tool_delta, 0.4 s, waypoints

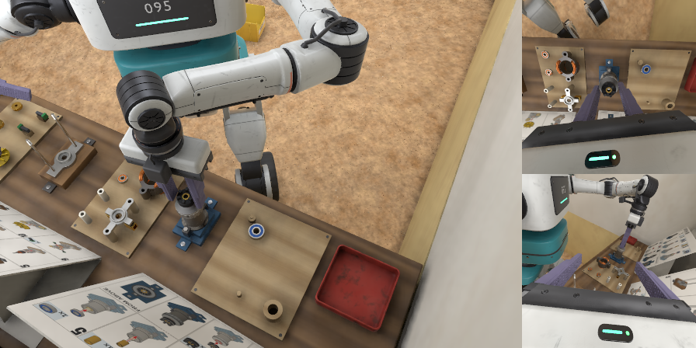R -476 564 475, 93 36 -7, -3 -11 -99, 128. L -173 669 371, 0 100 1, 95 0 -31, 45. Camera 788, -5 85 53, 100 6 0

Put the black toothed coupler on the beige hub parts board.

L500500500500500500455
